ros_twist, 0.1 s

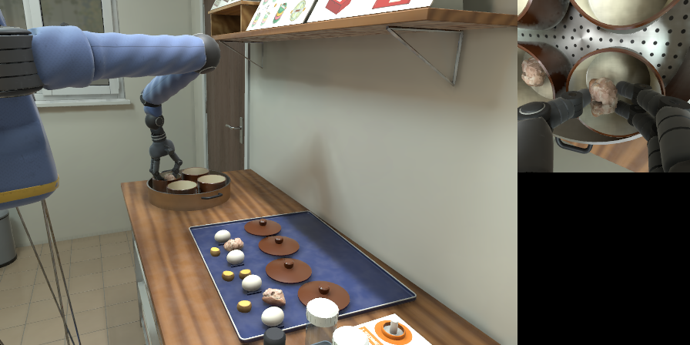R 710 274 79, 21 4 -98, -98 7 -21, 30, tips 0 -27 176, 15 26 178, -15 25 178. Base. Camera -81 -1188 599, 64 71 -29, 74 -67 2

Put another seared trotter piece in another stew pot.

twist: {linear: {x: 0.010, y: -0.005, z: -0.002}, angular: {x: 0.00, y: 0.00, z: 0.00}}
gripper: {position: 0.015}
thumb: {thumb_x: 0.000, thumb_y: -0.054, thumb_z: 0.024}
index: {index_x: 0.000, index_y: 0.046, index_z: 0.016}
middle: {middle_x: 0.000, middle_y: 0.048, middle_z: 0.016}
cmd_vel: {linear: {x: 0.000, y: 0.000}, angular: {z: 0.00}}
